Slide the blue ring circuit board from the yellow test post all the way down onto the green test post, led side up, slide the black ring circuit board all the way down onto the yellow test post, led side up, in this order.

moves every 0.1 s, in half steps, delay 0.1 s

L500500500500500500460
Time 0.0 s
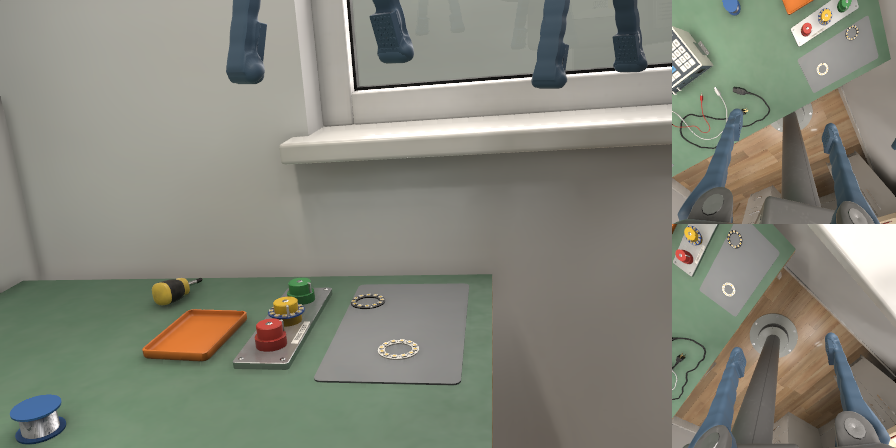C515 R565518427500600500579500561124e642470454 L500508384500600500579500561124e440460328

L496508511500500500460
L490522529500500500460
L484542552
L478558573500500500460
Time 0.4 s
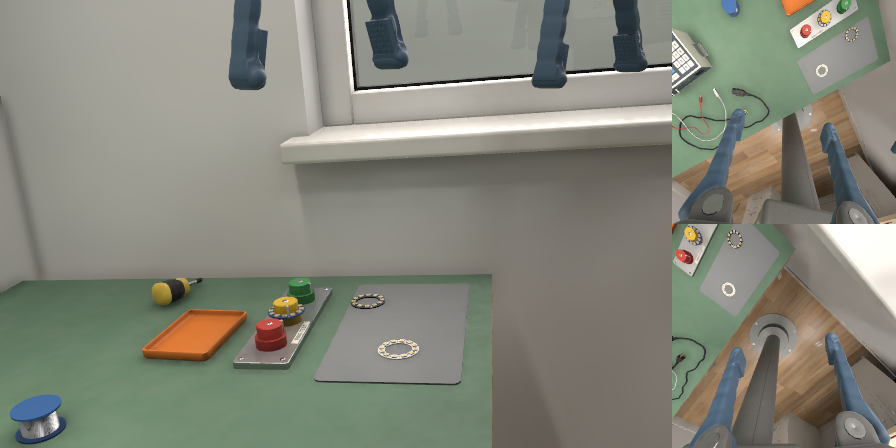C515 R565518427500600500579500561124e642470454 L499510386500600500579500561108e440460329

L473570589500500500462
L471578598
L468582602
L468584604
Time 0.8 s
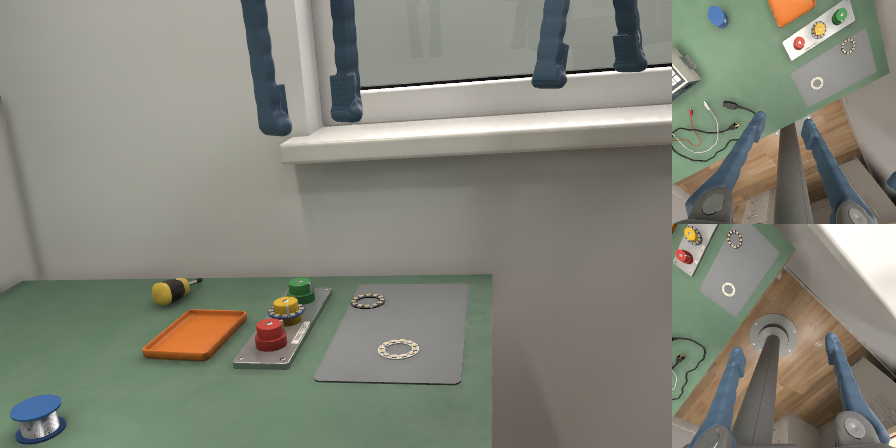C515 R565518427500600500579500561124e642470454 L494522402501600499579500561057e442466338

L468584606
L466584605
L468584606
L468584606
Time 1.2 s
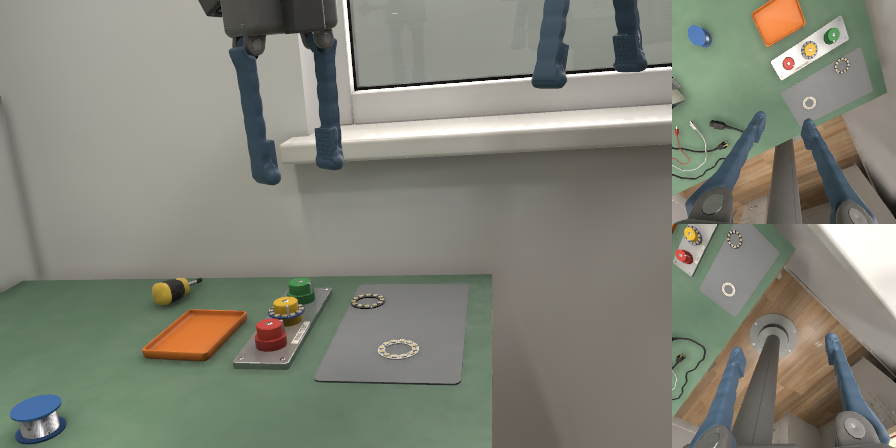C515 R565518427500600500579500561124e642470454 L490534417501600499579500561057e445470345

L468582606
L468584606e540550567
L468584602
L470588594
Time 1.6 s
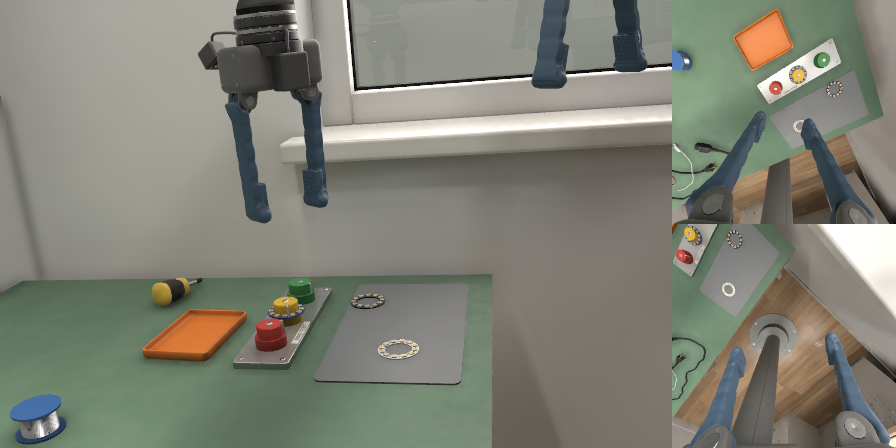C515 R565518427500600500579500561124e642470454 L484547433501600499579500561057e450477356

L475590577
L483592556
L489586535
L495576517
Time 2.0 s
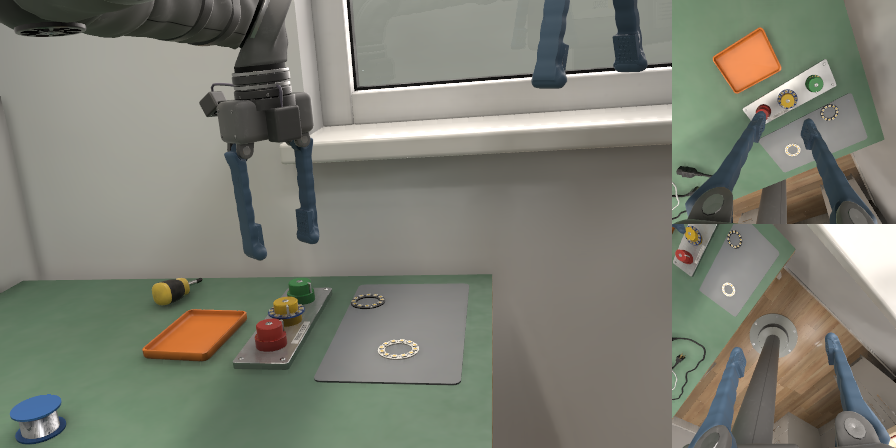C515 R565518427500600500579500561124e642470454 L481561445501600499579500561057e458485365

L497562507
L500546502
L502530502
hold
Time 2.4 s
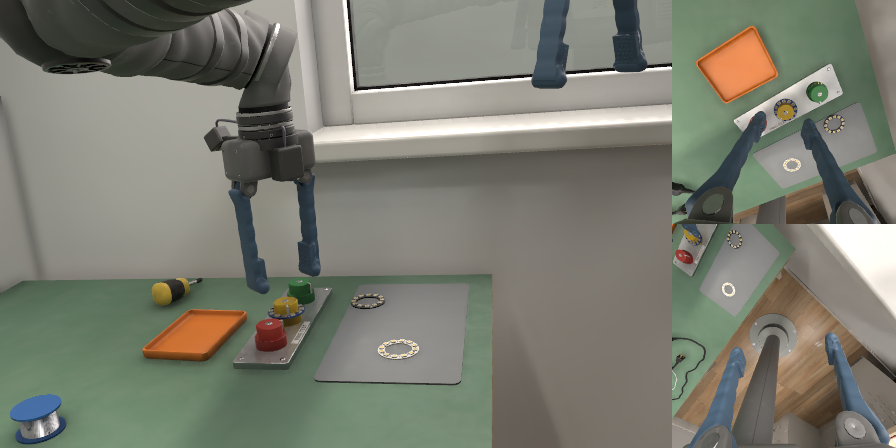C515 R565518427500600500579500561124e642470454 L480571447500600499579500561057e460491367

hold
hold
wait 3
L497516506
L494532511
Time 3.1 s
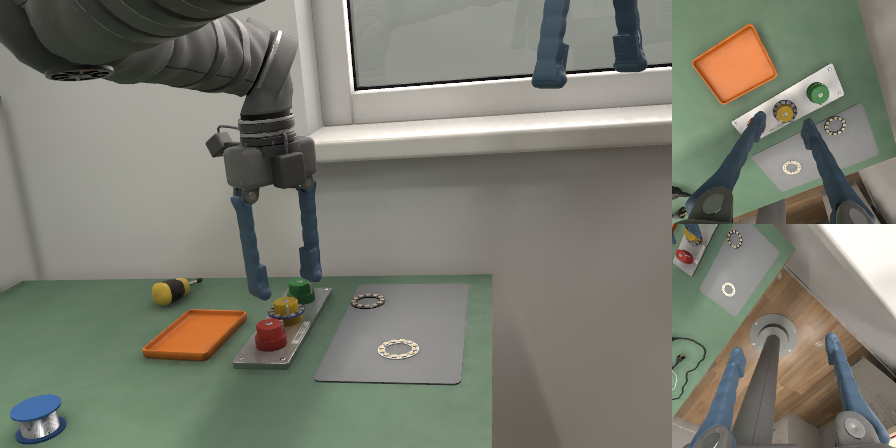C515 R565518427500600500579500561124e642470454 L480572447500600500579500561057e460492367

L494548511
L497550507
L500542502
L500528500
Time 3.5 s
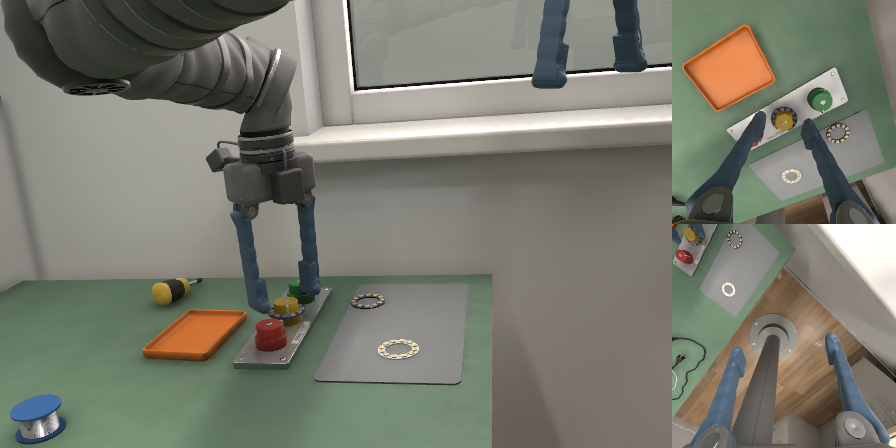C515 R565518427500600500579500561124e642470454 L479578448500600499579500561057e462495369

hold
hold
hold
L500500500502500500496
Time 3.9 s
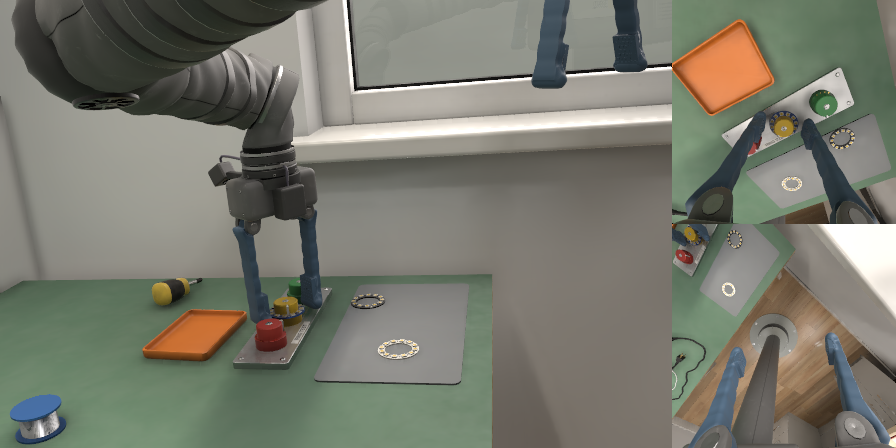C515 R565518427500600500579500561124e642470454 L479582448500600500579500561057e463497369

hold
hold
hold
hold
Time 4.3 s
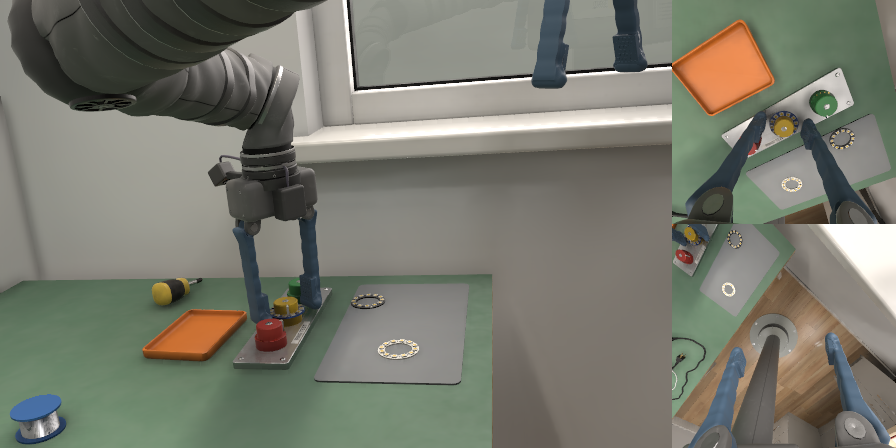C515 R565518427500600500579500561124e642470454 L479582448500600501579500561053e463497368

hold
L500500500500500500497
hold
L500500500500500500486
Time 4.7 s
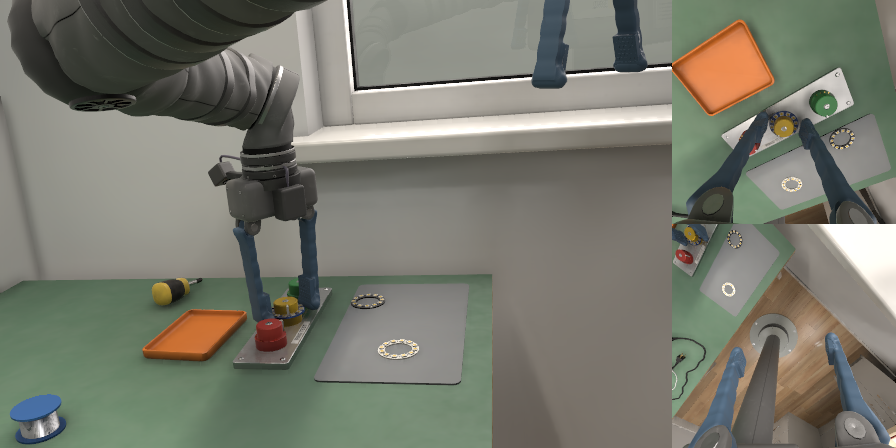C515 R565518427500600500579500561124e642470454 L479582448500600501579500561050e463497368

hold
hold
hold
L500502500500500500492
hold
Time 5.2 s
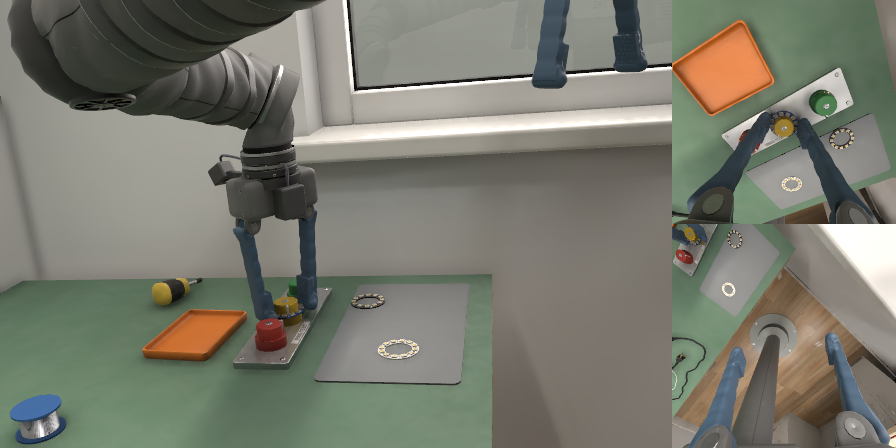C515 R565518427500600500579500561124e642470454 L479582448500600501579500561043e463497368

hold
L500498500500500500504
L498494500
L498488498
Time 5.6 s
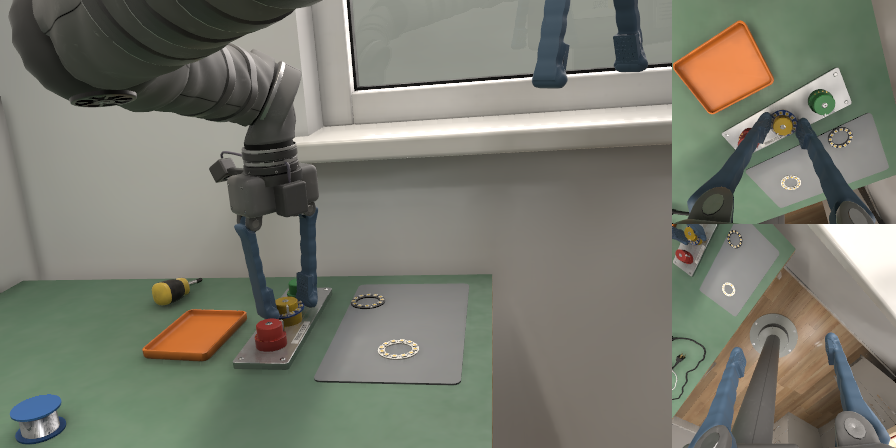C515 R565518427500600500579500561124e642470454 L480580448499600500579500561037e463496369

L498480498
L498468498e493488497
L500460500e494484499
L500468502
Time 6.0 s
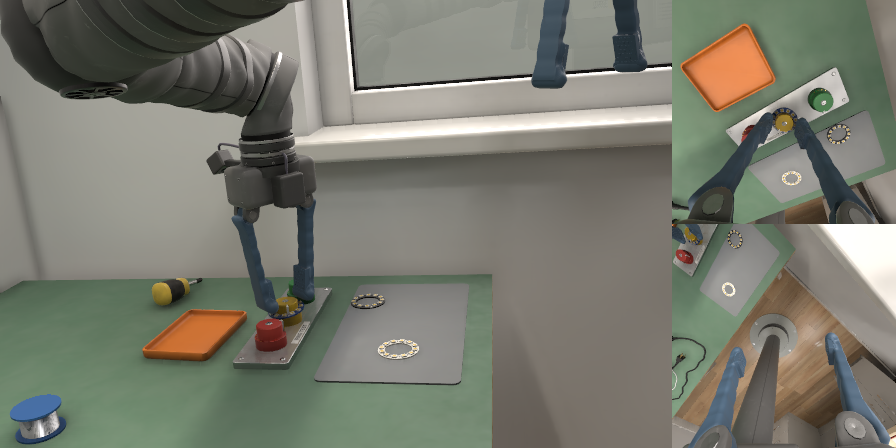C515 R565518427500600500579500561124e642470454 L480577448500600501579500561036e462495368

hold
hold
hold
L500500500500500500521
hold
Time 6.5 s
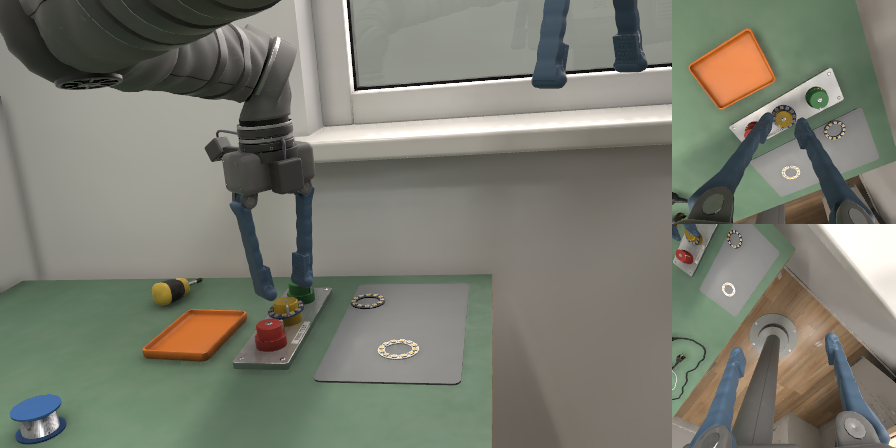C515 R565518427500600500579500561124e642470454 L479574448500600501579500561036e461493368

hold
hold
hold
hold
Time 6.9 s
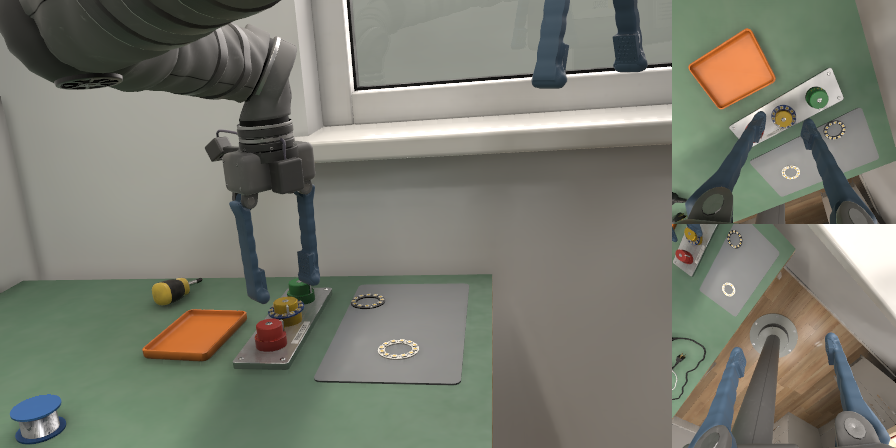C515 R565518427500600500579500561124e642470454 L480574448500600501579500561057e461493368

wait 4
L500514502503500493500
L500528502509500487500
L498540502511500484500
L500540502511500486500
L500532500508500489500
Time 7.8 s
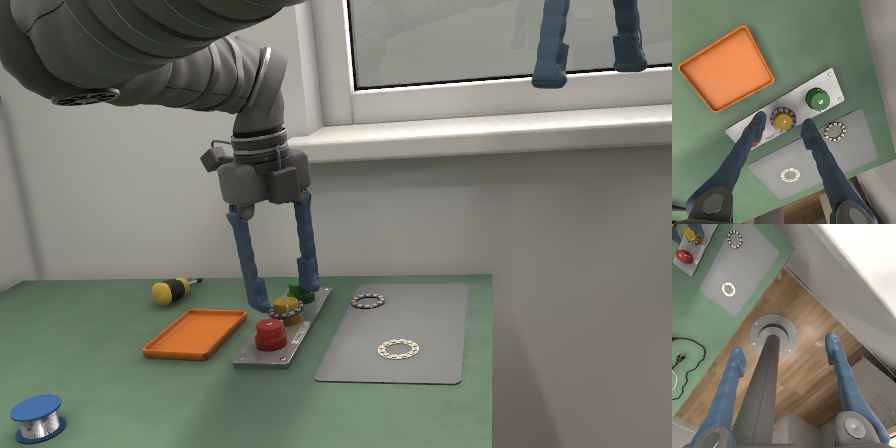C515 R565518427500600500579500561124e642470454 L479577448505600504579494561057e460496366

L500522500
hold
hold
hold
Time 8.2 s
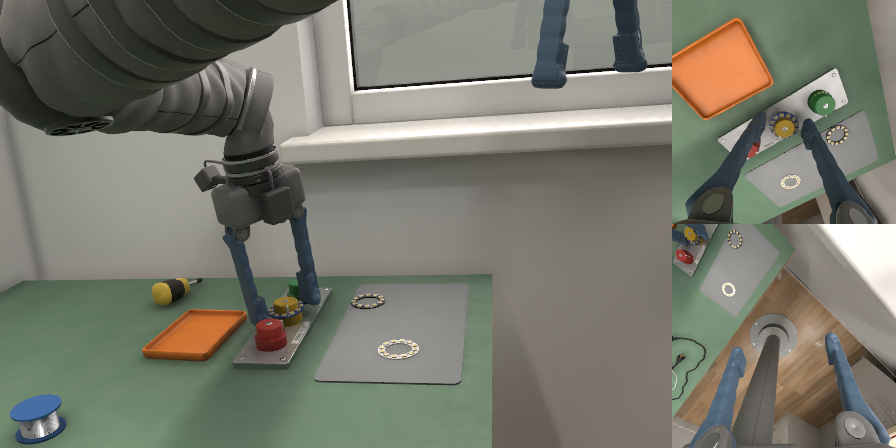C515 R565518427500600500579500561124e642470454 L479582448509599507579488560057e459500363

L500502500500500500496
hold
L500500500500500500493
hold
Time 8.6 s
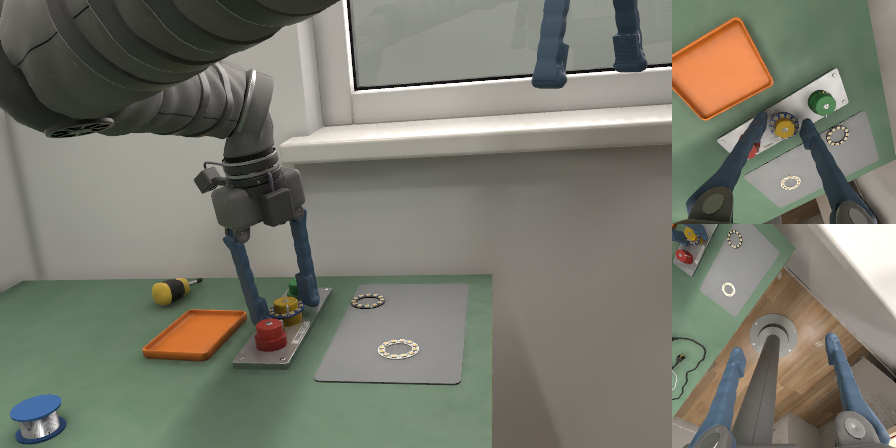C515 R565518427500600500579500561124e642470454 L479582448510599507579488560050e459500363

L502500500500500500486
hold
hold
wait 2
L500500500500500500490
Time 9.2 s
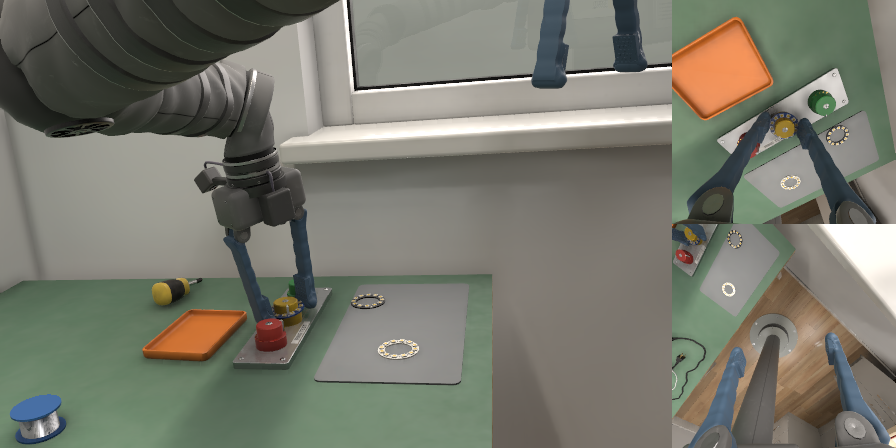C515 R565518427500600500579500561124e642470454 L479582448509599507579488560043e459500363

hold
hold
L500500500497500506500
L500500500492500511500
L500500500489500516500
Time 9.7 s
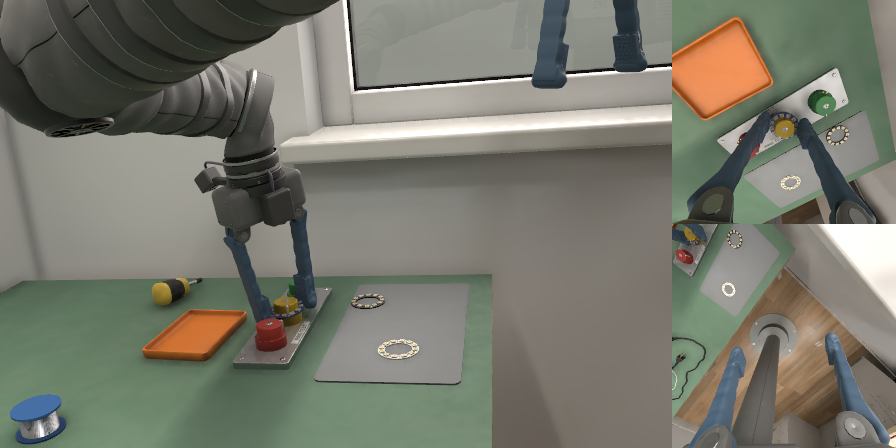C515 R565518427500600500579500561124e642470454 L479582448509599507579489560043e459500363

L498498500487500516500
L500494500
L500488500
L500482500
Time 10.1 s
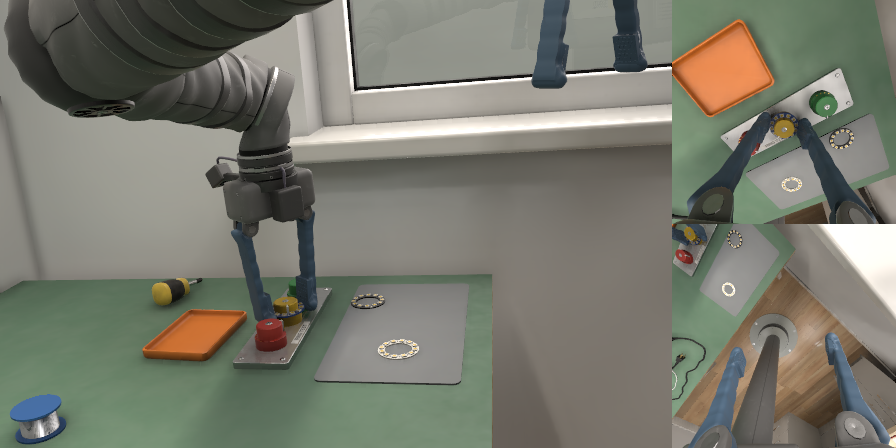C515 R565518427500600500579500561124e642470454 L479582448501600501579499561043e463498368

L500474500
L500468500
L500464500
L498472500
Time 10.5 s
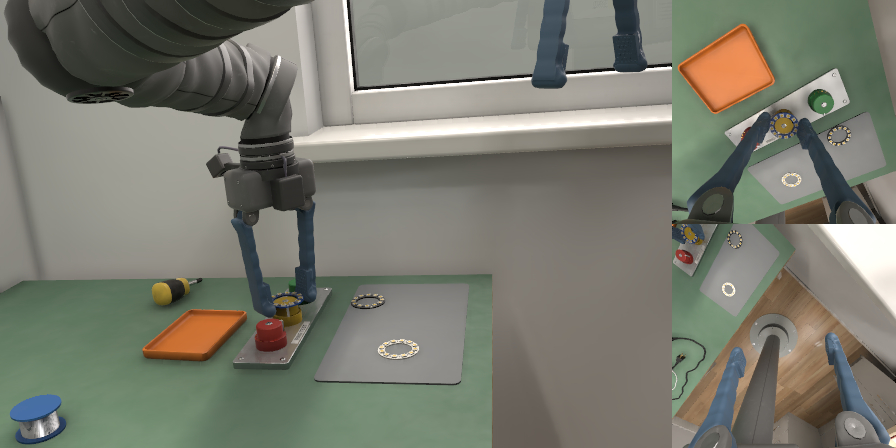C515 R565518427500600500579500561124e642470454 L479578448500600500579500561043e462495368

hold
L500494500
hold
hold
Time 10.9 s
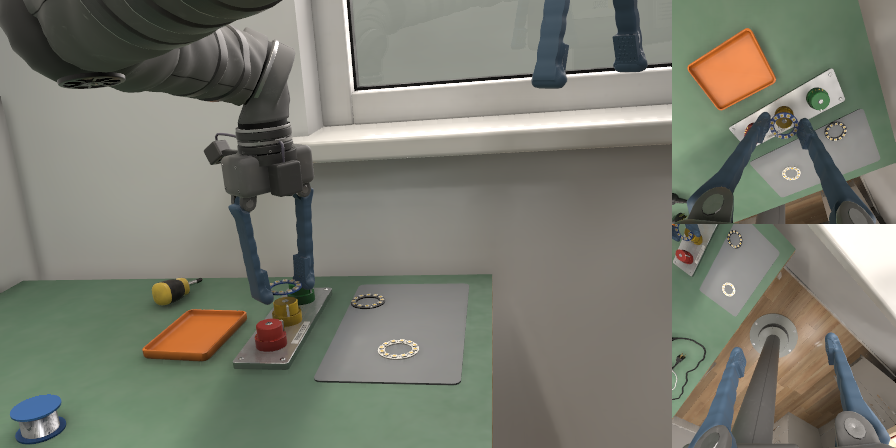C515 R565518427500600500579500561124e642470454 L479575448500600500579500561043e462493368

hold
hold
L502500509500488500500
L503498517500474500500
L507498530498456500500
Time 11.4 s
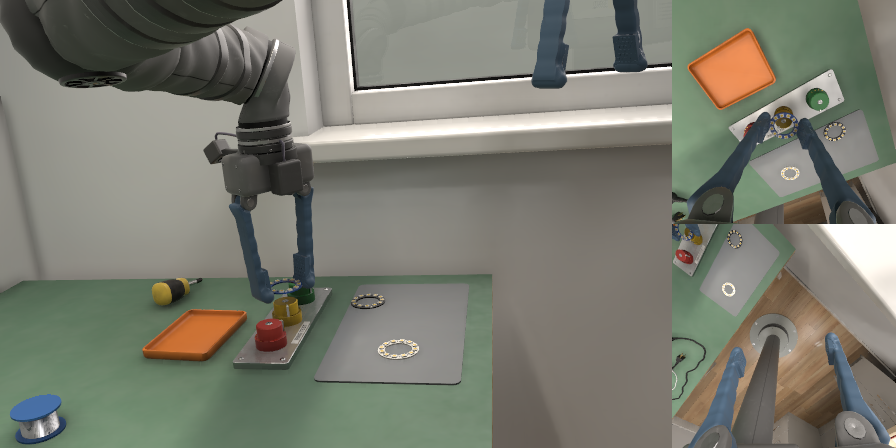C515 R565518427500600500579500561124e642470454 L479575449500600500578500563043e462493368

L509498538496442499500
L511498547496430499500
L513498551496426499500
L513500549498428500500
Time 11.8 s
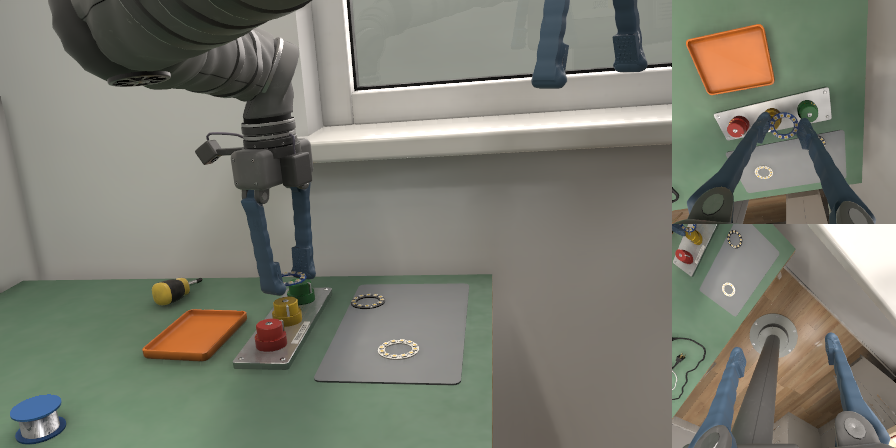C515 R565518427500600500579500561124e642470454 L481574455501600498554501584043e468494374

L512502545498434500500
L509506538500444500500
L508508532500454500500
L504516523500470500500
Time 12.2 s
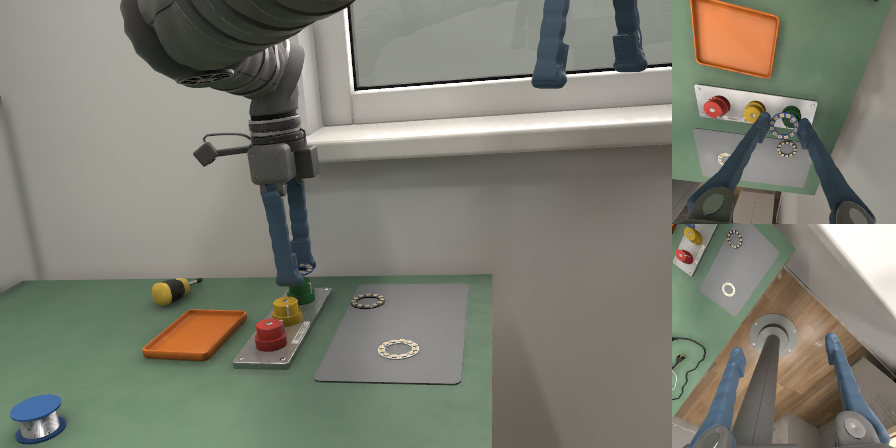C515 R565518427500600500579500561124e642470454 L483575462503600497521502598043e477495381

L503520515
L501518506
hold
hold
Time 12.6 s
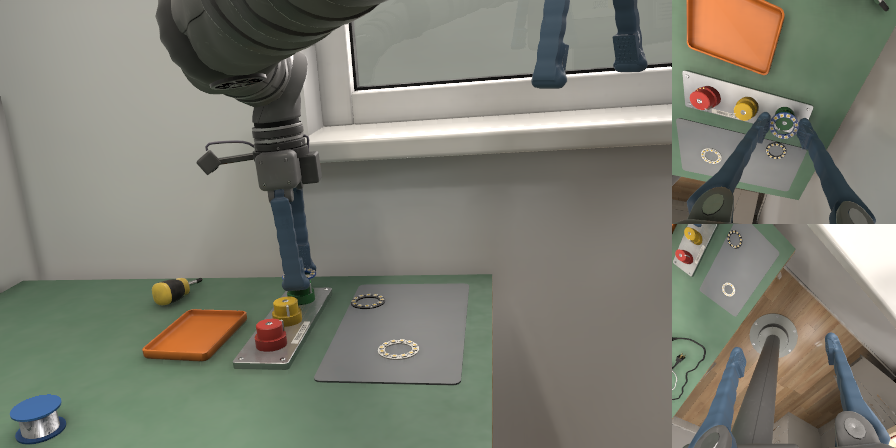C515 R565518427500600500579500561124e642470454 L483577464503600497511502599043e482496384

L500502500
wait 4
L502502500498500500500
L502504500496500499500
hold
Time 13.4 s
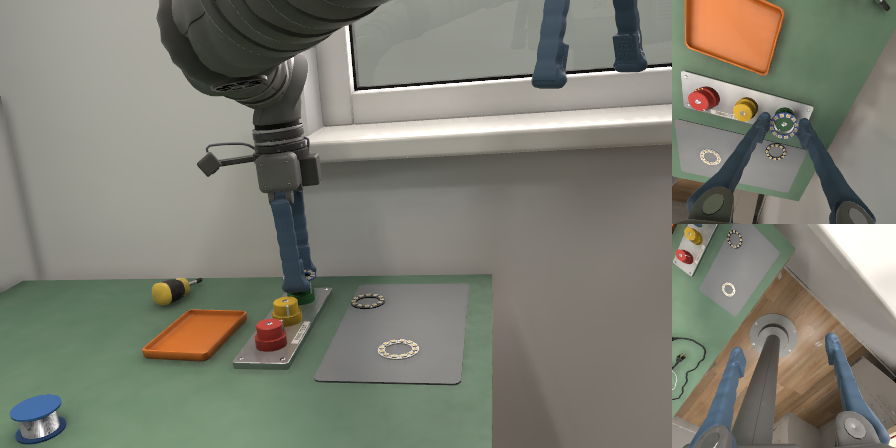C515 R565518427500600500579500561124e642470454 L483578464503600497511502599043e482497384

L500504500
L500506500
L500508500
L500512500
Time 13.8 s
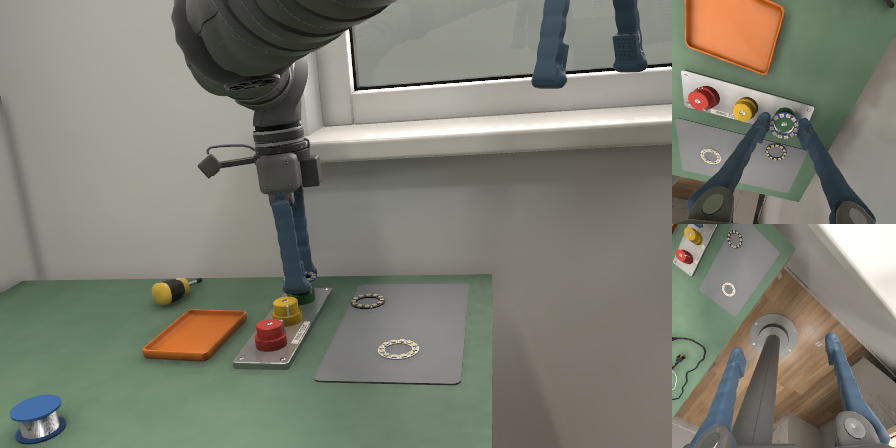C515 R565518427500600500579500561124e642470454 L483578464504600496511504599043e485497385

L500512500
L500516500
L500520500
L500500500
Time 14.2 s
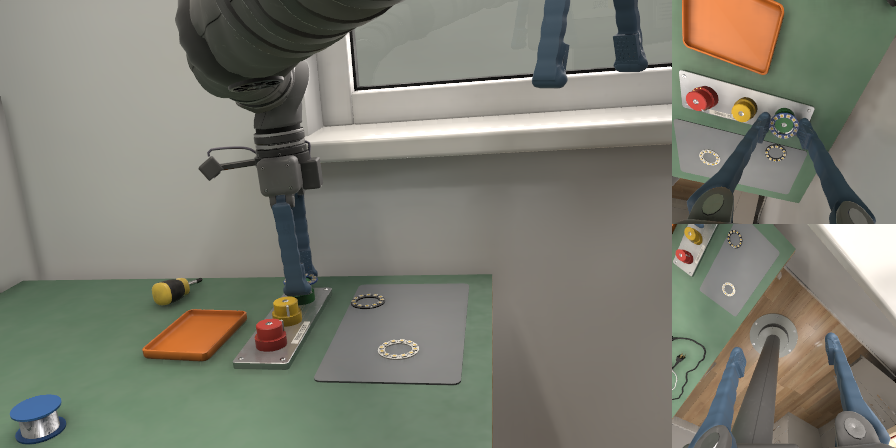C515 R565518427500600500579500561124e642470454 L483579464504600496511504599043e485497385

hold
hold
hold
hold
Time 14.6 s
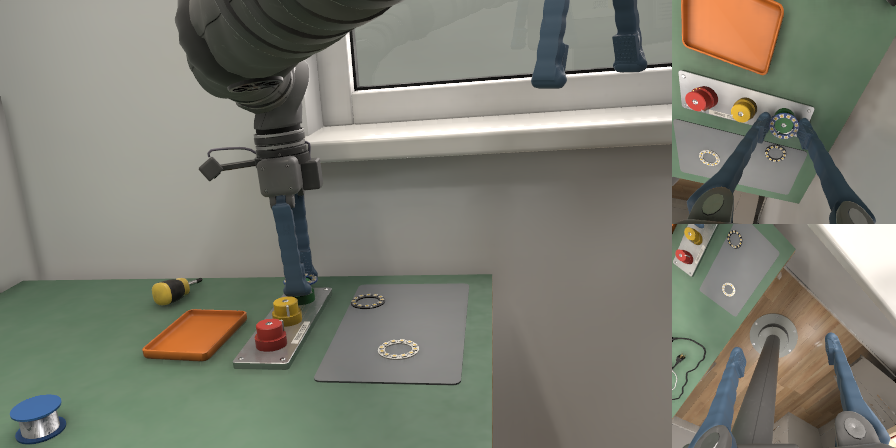C515 R565518427500600500579500561124e642470454 L483579464504600496511504599043e485497385

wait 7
L500498500500500498500
L500496500501502494500
L500496500501502492500
hold
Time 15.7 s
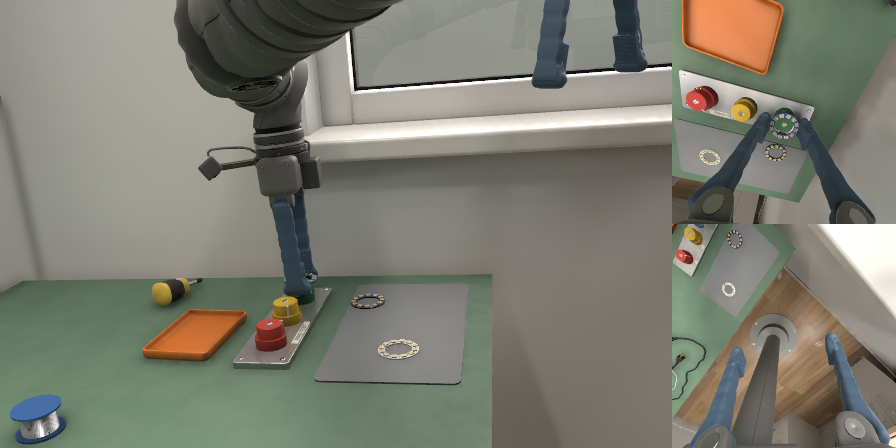C515 R565518427500600500579500561124e642470454 L483579464505600496512503599043e485497385

L500502498
L500506500
L500508500
L500512500
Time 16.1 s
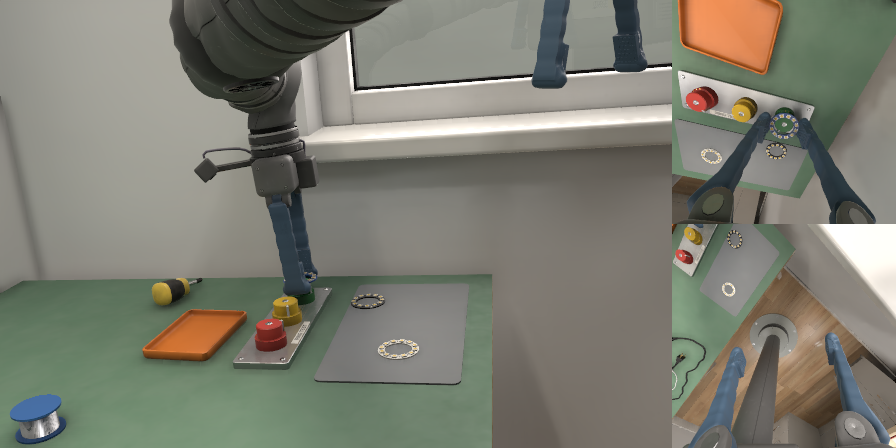C515 R565518427500600500579500561124e642470454 L483579464507600496512503599043e485498385

L500512500
L500516500
L502518500
L502514500
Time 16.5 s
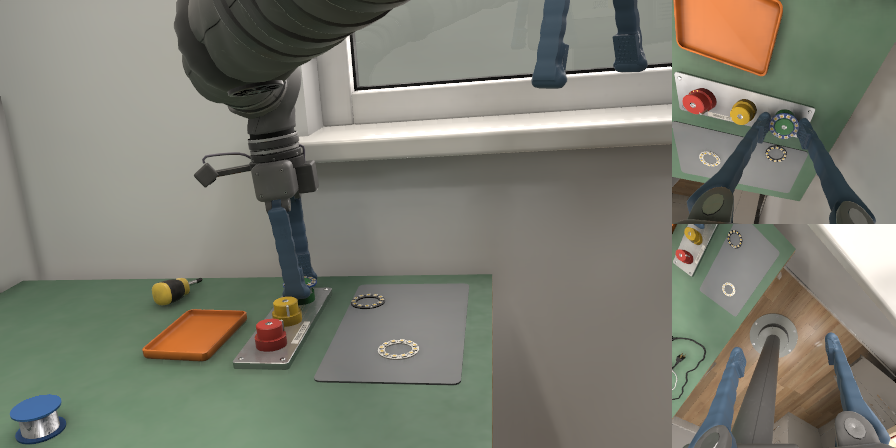C515 R565518427500600500579500561124e642470454 L483581464507600497512503599043e485498385

L502512500
hold
hold
hold
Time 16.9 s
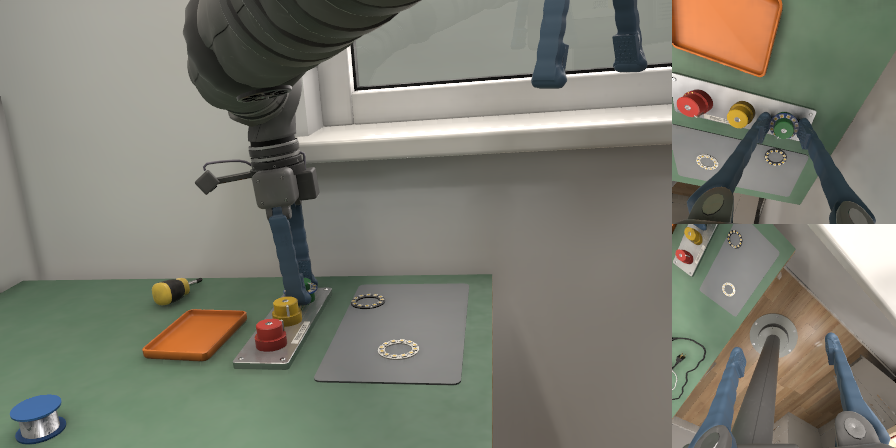C515 R565518427500600500579500561124e642470454 L483583464507600496512503599042e486499385

hold
L502502500
hold
hold
L502502500500500500510
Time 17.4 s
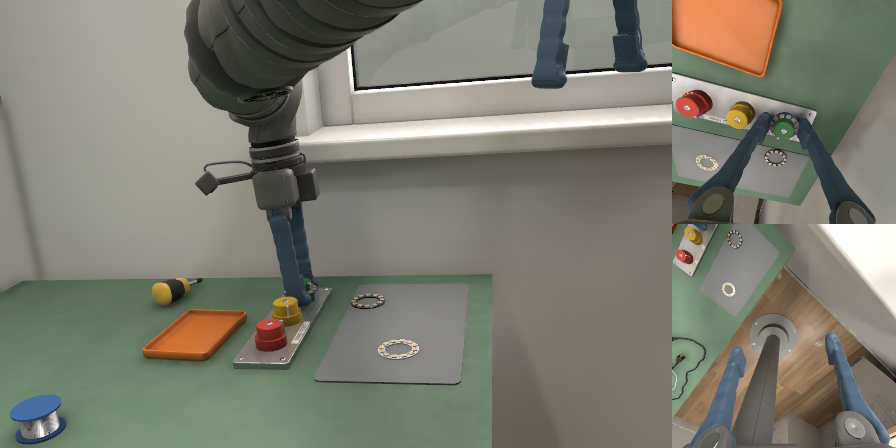C515 R565518427500600500579500561124e642470454 L483583464507600496512503599042e487499386

L502502500500500500507
hold
hold
hold
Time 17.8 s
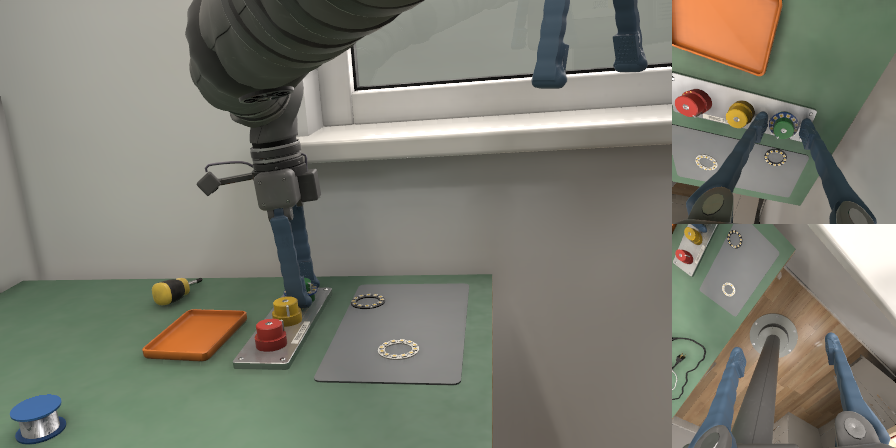C515 R565518427500600500579500561124e642470454 L483583464507600496513503599052e487500386

hold
hold
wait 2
R503498496 L498480500
R507494493 L502460498
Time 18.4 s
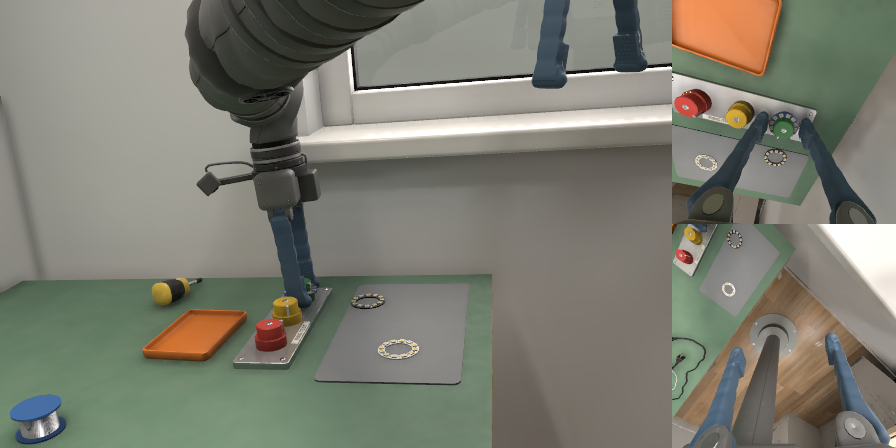C515 R565518427500600500579500561124e642470454 L483583464507600497513503599049e487500386

R515488487 L517442497502502509500
R522482480 L538440493504504519500
R530476473 L557458490507508538500
R534472470 L569480489511510551500
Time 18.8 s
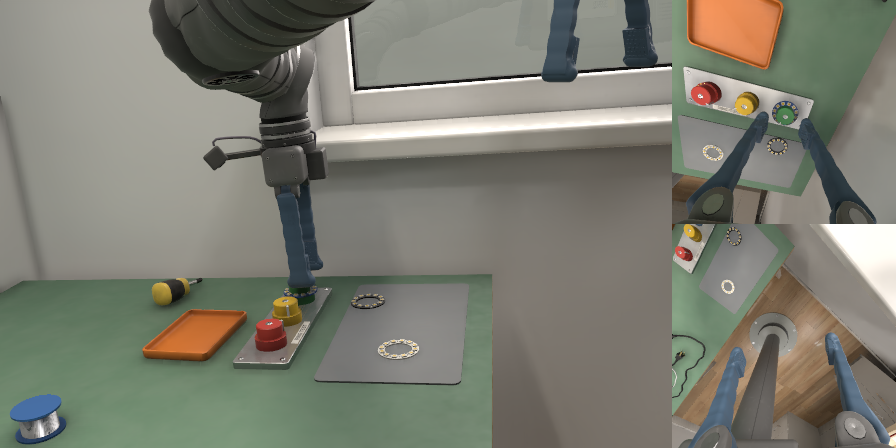C515 R567516425500600500579500561124e643469454 L486575464501600498513502599049e481496384

R539470467 L572498487512512557500
R541470465 L567508490512512553500
R542468463 L554520492511510541500
R539470465 L540532493507506526500
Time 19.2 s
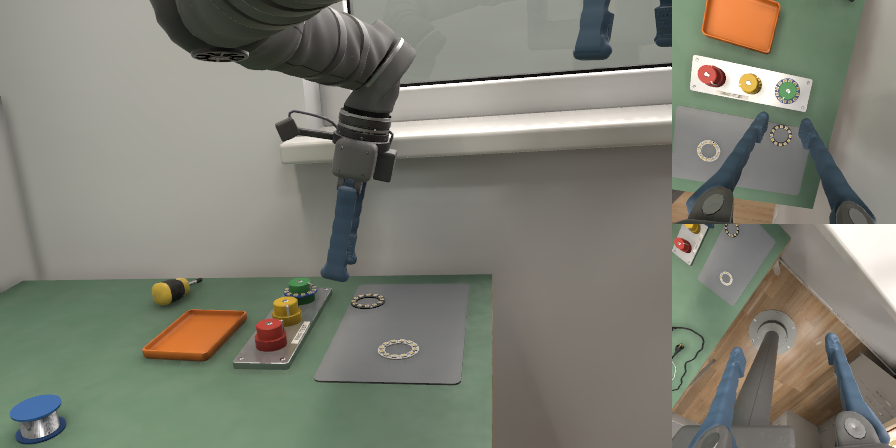C515 R573512420500600500579500561124e647467453 L497574462472596505519500598049e481491385

R537472468 L525538497
R532476471 L513536496501502506500e518528503
R525480476 L504526499
R517486483
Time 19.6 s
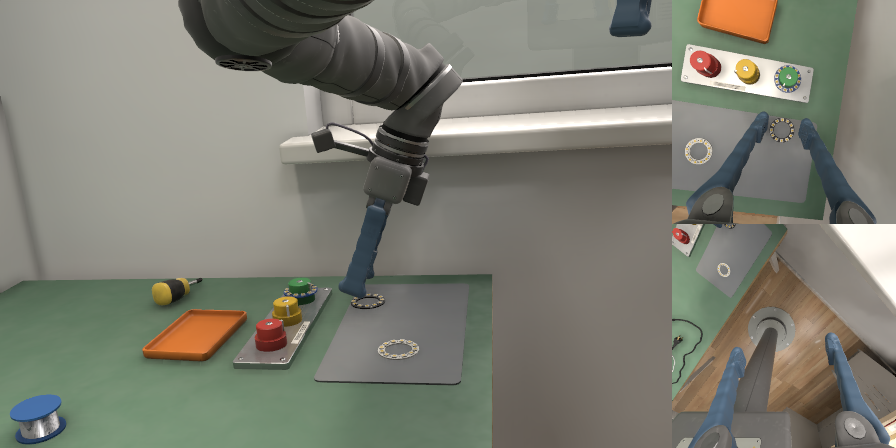C515 R579507415500600501579500561124e650465452 L501580462464593508521500598049e486494387

hold
R505496497
hold
L500500500
hold
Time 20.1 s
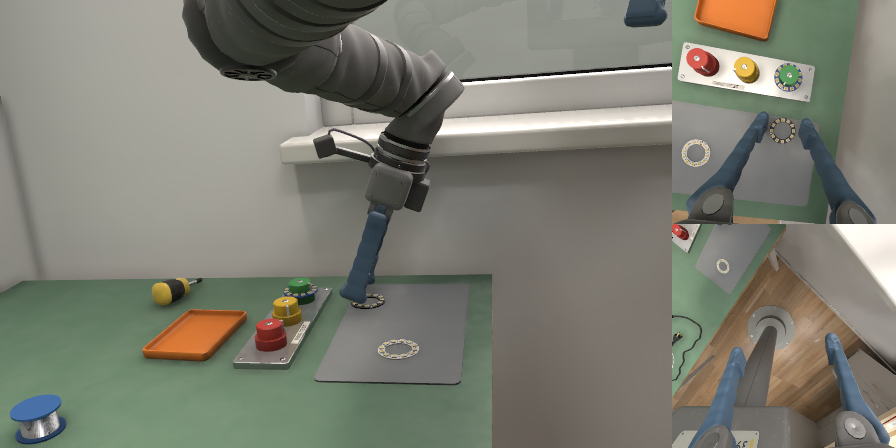C515 R581506413500600500579500561124e651464452 L501581461463593508521500598049e486495386

hold
L500504500500500500460
L500506502500500500460
L500510502500500500460
L500512502
L500512500
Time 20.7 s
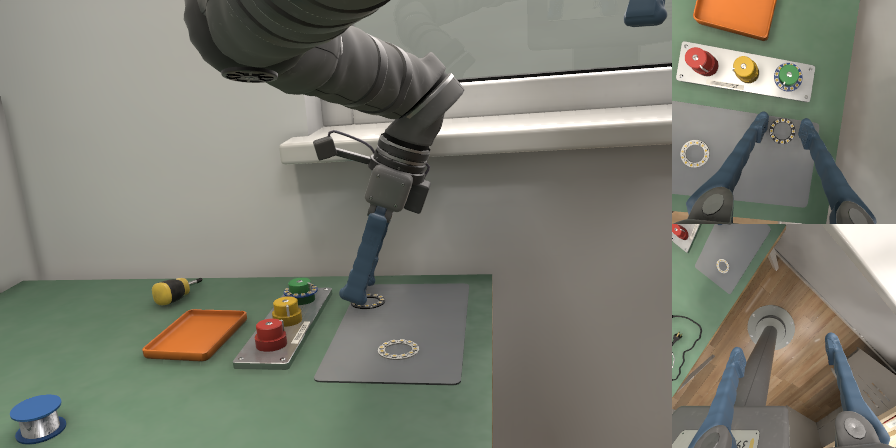C515 R581506413500600500579500561124e651464452 L501581462463593508521500598049e487496387

L500510500500500500460e504498503
L500508500e504494503
L500506500e503490505
Le502494502
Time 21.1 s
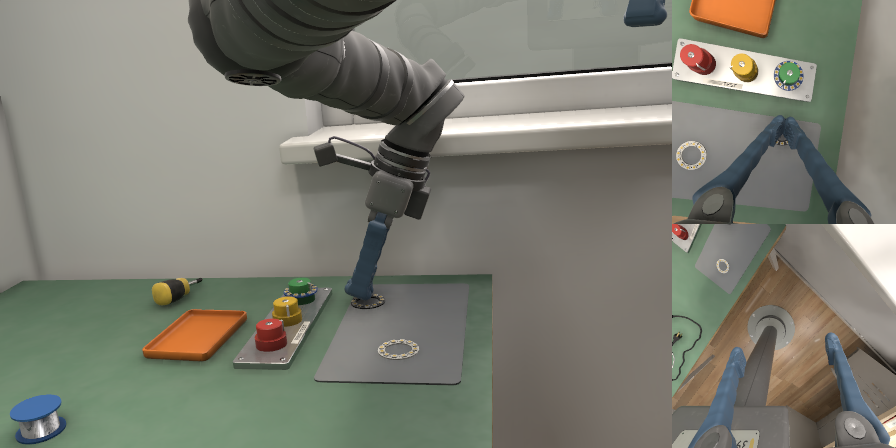C515 R581506413500600500579500561124e651464452 L501583462463593508521500598000e487496387

hold
hold
hold
L500504500
L500508500
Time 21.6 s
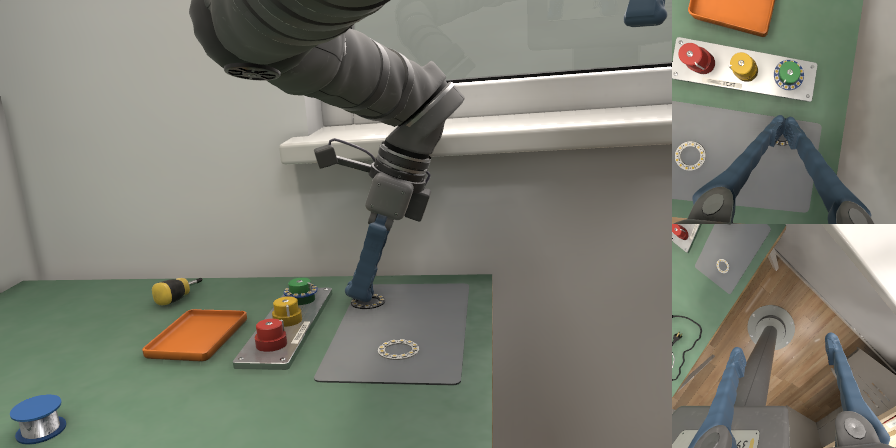C515 R581506413500600500579500561124e651464452 L501584462463593508521500598000e488495387

L500512500
L500514500
L500516500
L500500500
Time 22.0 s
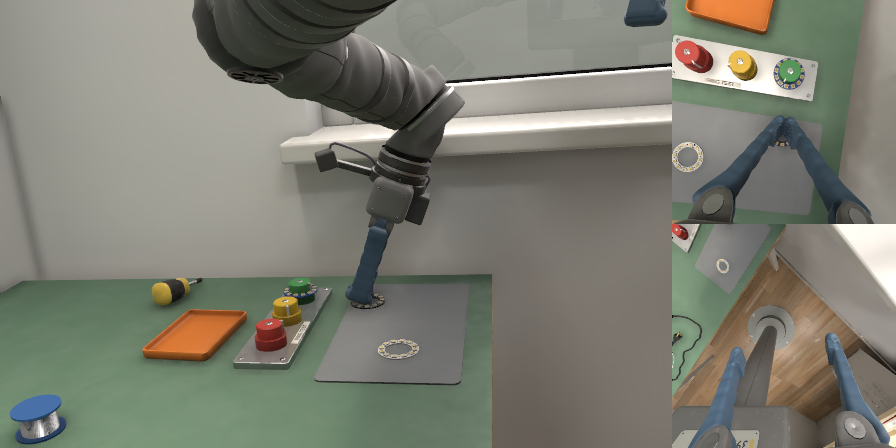C515 R581506413500600500579500561124e651464452 L501585462463593508521500598000e488496387

hold
hold
hold
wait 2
L530502493
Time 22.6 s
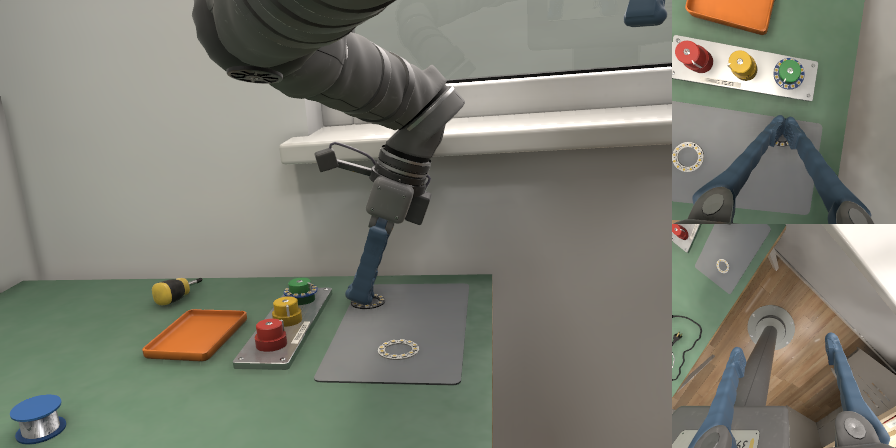C515 R581506413500600500579500561124e651464452 L501585462463593508521500598000e488496387

L553504488
L545506490
L519506496
L525506495
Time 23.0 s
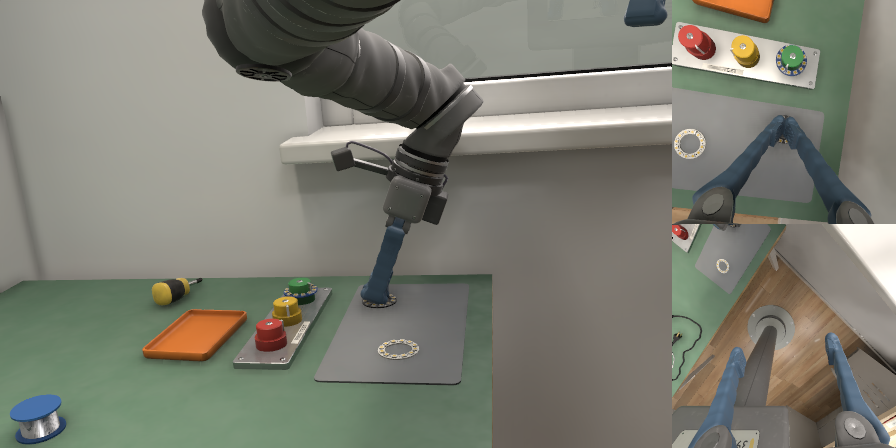C515 R581506413500600500579500561124e651464452 L506585461463592508521500598000e490496388

L547506489
L543506490
L523506494
L530506493
